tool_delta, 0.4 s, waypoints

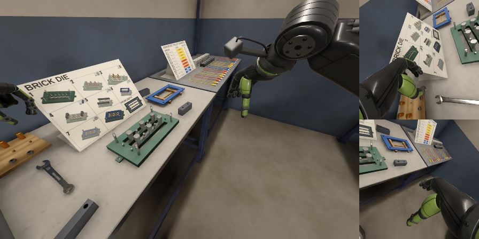R 183 211 350, 0 100 0, 0 0 100, 96, tips 15 -12 123, 21 106 124, 4 106 125, -13 107 122, -28 104 102. L -485 233 313, 3 100 0, -9 1 -100, 34, tips 15 -22 124, 24 -71 126, 6 -71 125, -10 -40 66, -22 -39 59. Base. Camera 441, 0 62 78, 100 0 0

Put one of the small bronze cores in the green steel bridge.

L377531497499498507501t500500500m500500500r500500500l500500500 B500501499
